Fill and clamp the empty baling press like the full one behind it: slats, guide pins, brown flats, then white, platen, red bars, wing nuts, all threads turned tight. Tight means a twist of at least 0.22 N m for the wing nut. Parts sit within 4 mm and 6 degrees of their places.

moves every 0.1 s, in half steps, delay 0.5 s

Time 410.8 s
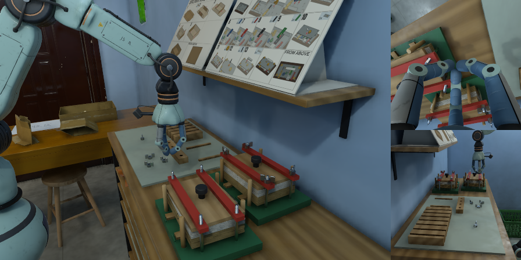C520 R474586451495600495538506592006t500488645i509505644m491505644e404482433

R464516599504454501500
R465518594505454503500
R466518596503454503500
R464518597502456501500
R464518599504454501500
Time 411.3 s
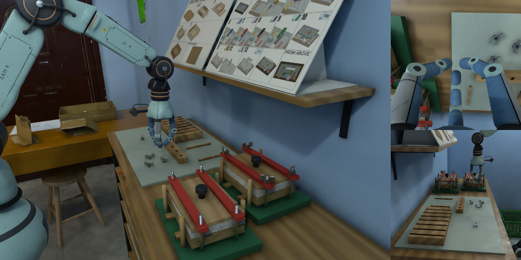C520 R464591478495600495495505600014t500485646i513508646m487508647e403484443

R464518597504454501500
R464518597502456501500
R464520597502454501500
R464520597504454501500
R464518597504454501500
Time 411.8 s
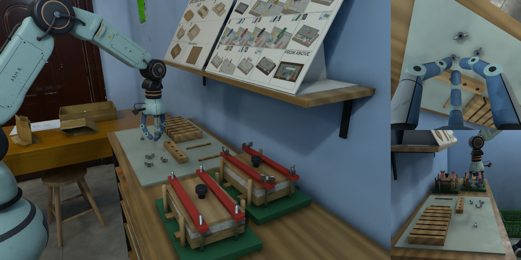C520 R455596505496600495453502588014t500485646i513508646m487508647e403489455

R463518595504456501500
R461520595504456501500
R462520597506454498500
R464518597506454498500
R463518595506454498500
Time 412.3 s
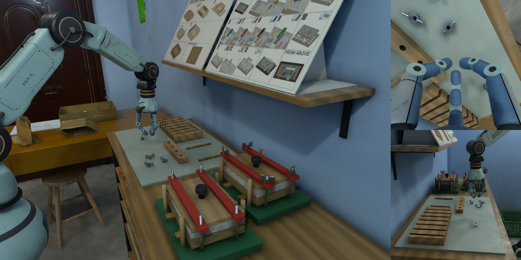C520 R445601532497600495420500560014t500485646i513508646m487508647e402499469

R463520593506456498500
R469516577504464499500
R477512554504474499500
R488506526504486499500
hold
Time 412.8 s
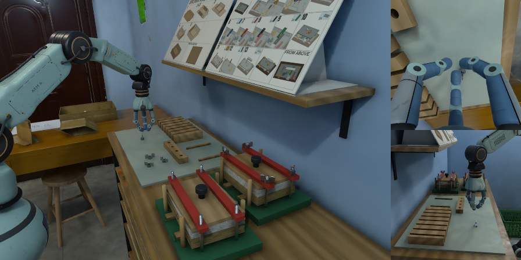C520 R435605556499600498403500525014t500485646i513508646m487508647e399514484

hold
hold
R500510500500490500500
R495524497500478500500
R492532494501474502500
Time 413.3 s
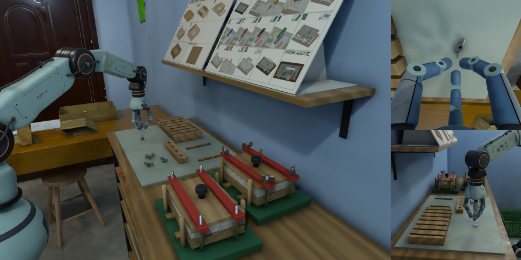C520 R430608568500600500400500504014t500485646i513508646m487508647e396523491

R494534493501476502500
R497534497500484500500
R498532499
R500518500
R500504500500500500500
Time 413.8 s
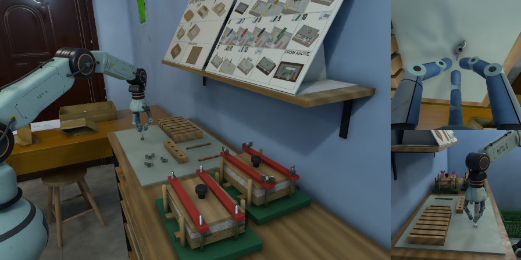C520 R429612567500600500400500491014t500485646i513508646m487508647e396524491

Rt500505500i497498500m504498500
Ri497498501
Rt500505500m504497500
Rt500501500i497498501m505497500
Rt500499500i496498501m501500500
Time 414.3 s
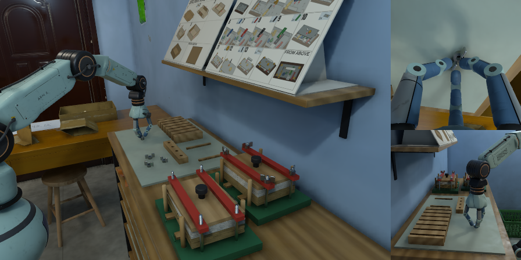C520 R429618567500600500401500484014t500485646i513507646m487508647e397526492

Rt500504498i497498498m504497497
Rt500510495i493496495m509494493
Rt500515492i489493491m514491490
Ri488492491m513491491
Rt500512494i491493494m509492494
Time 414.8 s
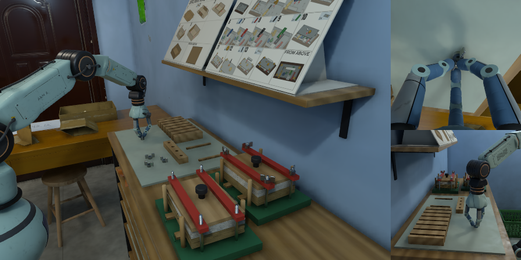C520 R429618567500600500401500484006t500488647i508505647m491506648e397526492

Rt500509496i494494496m506493496
hold
hold
R503478497t500510495
R508456490500502500500
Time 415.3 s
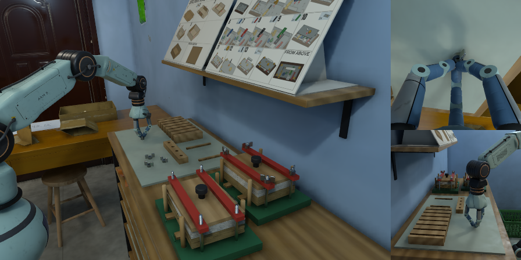C520 R429618567500600500401500484001t500490646i506504645m494505645e397526492

R525458460498508501500
R544470430497514503500
R553476418497516503500
R556478415497516503500i495493496m506493496
R554480413496516501500
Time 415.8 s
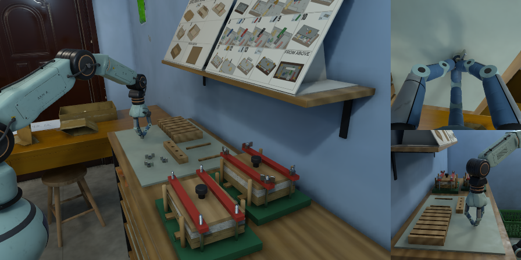C520 R430614566500600500401500484001t500489646i506504645m494504645e397523491

R555480411498516501500t500512494i493492495m507491495
R553480411498516501500t500513493i491491493m508490493
R555480411498518501500t500511494i495493496m505493496
R554480413498516501500t500512494i494492495m507492495
R553480411498516501500t500511494i495493496m505493496
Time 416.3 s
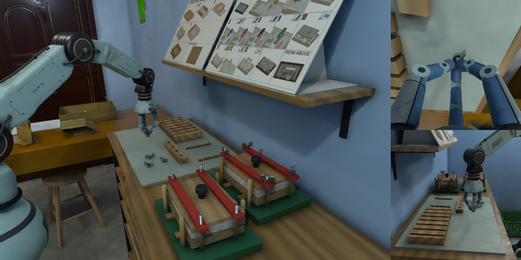C520 R444606542498600498400498500001t500489646i507504645m494504645e403509478

R553480411498518501500t500512494
R553480411498518501500
R553480411498516501500
R555480411498516501500i496493496m504493496
R552482409498516499500
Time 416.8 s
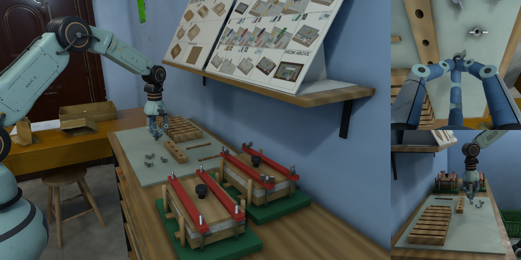C520 R458602520497600498401497515001t500489646i506504645m494504645e407499465

R552482409499516498500
R551480412499518498500
R552480409499518498500
R551482412499516498500
R553482411499516498500t500512493m504493497
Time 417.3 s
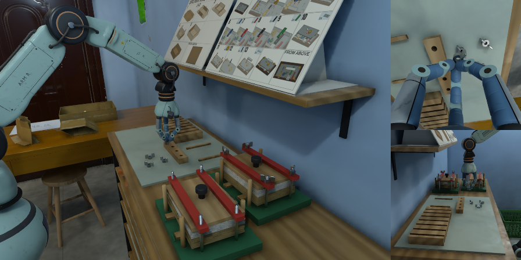C520 R474596493496600498405497532001t500490646i507504645m493504645e411494452

R551482412499516498500t500513493i496492496
R552480409499518498500
R551482412499518498500t500512494
R549482412501516496500
R539486430501512496500
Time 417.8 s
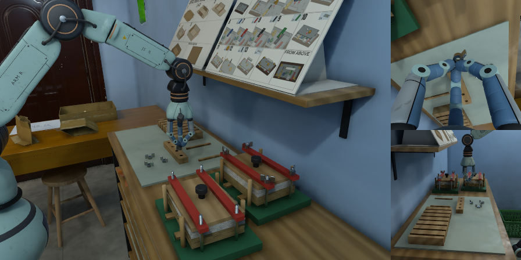C520 R486591470497600499411498545001t500490646i507504645m493504645e415492442

R528490449499510498500
R514496474t500513493m503493497
R505498495
hold
hold
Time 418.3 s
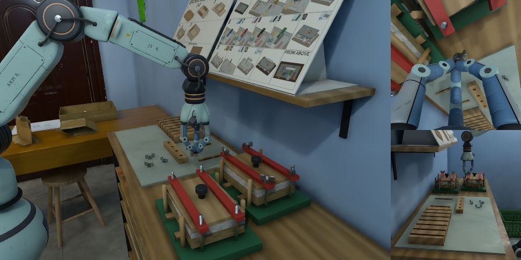C520 R499586447500600501419499558001t500490646i507504645m493504646e420492432

hold
R500500500
R500502494
R504504482498500499500
R505504474495500497500
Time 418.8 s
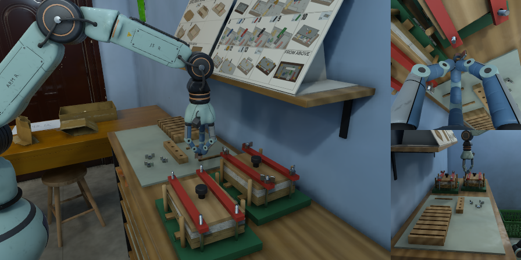C520 R501585444500600500420500560001t500490646i507504645m493504646e421493431

R505504474495500497500
R503506481
R502508491
R502510499
R501510502
R500510500
R500510500i497493497
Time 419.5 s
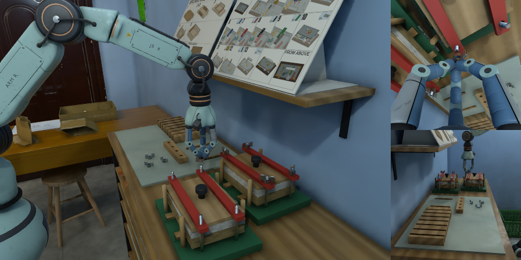C520 R502587438501600497420503560001t500490646i507504645m493504646e421493429

R500508500
hold
R500502500
hold
hold
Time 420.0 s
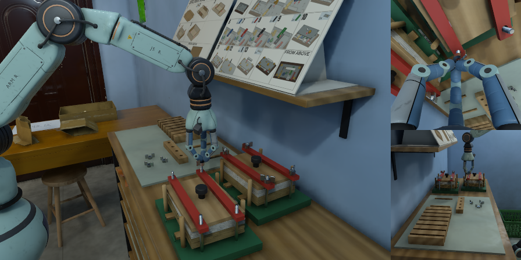C520 R503589438502600497420503560001t500490646i507504645m493504646e422494430

R500510500t500519488i489488491m511488491
R498518501t500517490i488490491m512489491
R500514500t500506497i496496497m504496497
Rt500499500i502501501m499501500
Rt500497500i504502501m497502500
Rt500495499i506503501m495503500
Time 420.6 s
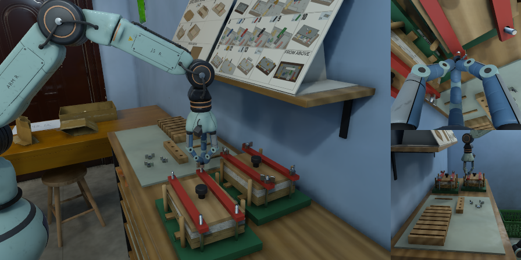C520 R503591438501600497420503560001t500490646i507504645m493504645e422494430

Rt500484500i519511503m485509501
Rt500478499i526515503m483510501
Rt500486500i529517504
R498504499t500496500i527515503
Ri505503501
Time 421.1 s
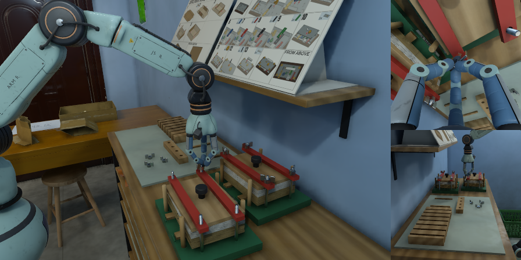C520 R503592438502600497420503560006t500486646i506504643m490505645e423495430

Ri494497500
Ri491495500
Ri494496500
hold
R498500499
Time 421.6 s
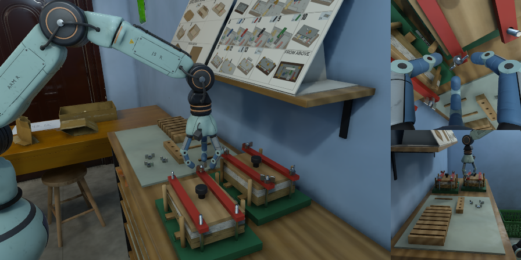C520 R502593438501600497420503560053t500468646i536521646m474515646e423495430

R481500493502500501500
R463500485505500503500
R457500487505504503500
R460500496502510501500
R464500514500512500500
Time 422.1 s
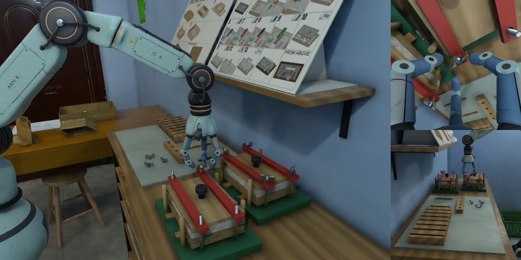C520 R502593438502600497420503560046t500469647i527516646m474515646e423495430

R470500529500512500500
R486500539501512502500
R503500543501512502500t500503499
R522502537500512500500t500504499
R534502528500510500500
